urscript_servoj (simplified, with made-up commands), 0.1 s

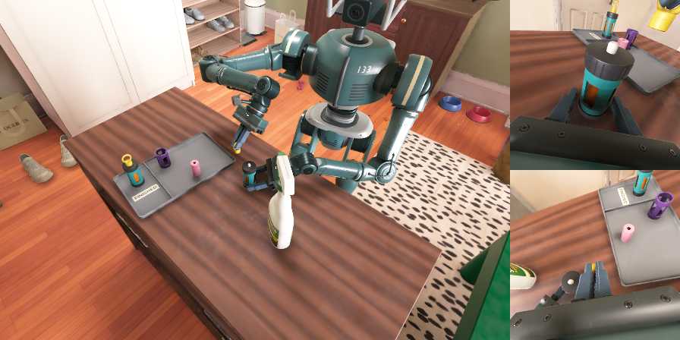R joints 84 51 -75 127 -129 102 88, 478 -228 152, 61 -23 -76, -35 -94 0, 5. L joints 32 3 -52 92 -148 40 -4, 496 -169 17, 48 -79 -37, -86 -52 -1, 58. Torso joints 428. Base. Camera 1061 152 800, -59 -31 -75, -47 88 0
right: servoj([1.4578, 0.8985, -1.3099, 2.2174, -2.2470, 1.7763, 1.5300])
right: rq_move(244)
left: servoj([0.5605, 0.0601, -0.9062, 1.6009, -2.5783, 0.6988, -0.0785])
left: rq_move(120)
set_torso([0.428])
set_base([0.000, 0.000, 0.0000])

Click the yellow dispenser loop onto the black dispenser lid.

right: rq_move(254)
left: servoj([0.5619, 0.0575, -0.9061, 1.5968, -2.5783, 0.6979, -0.0788])
left: rq_move(169)
set_base([0.000, 0.000, -0.0002])
